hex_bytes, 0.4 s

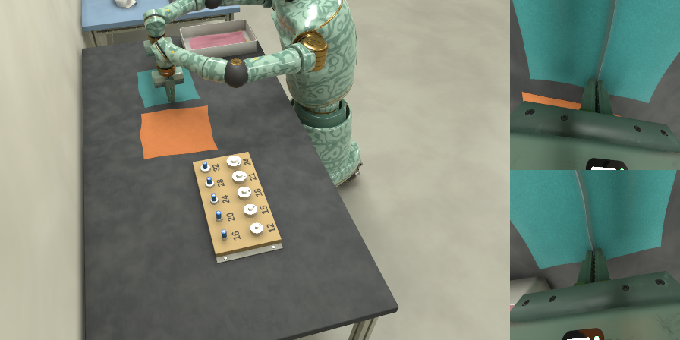R -386 1065 1623, 0 100 0, -96 0 -29, 3. L -321 1065 1410, 0 100 0, 95 0 30, 3. Base. Camera 1078, 0 72 69, 100 0 0

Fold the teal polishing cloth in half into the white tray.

8068017157FF80E7F3F1C7FE7FF718800800800F54800800800
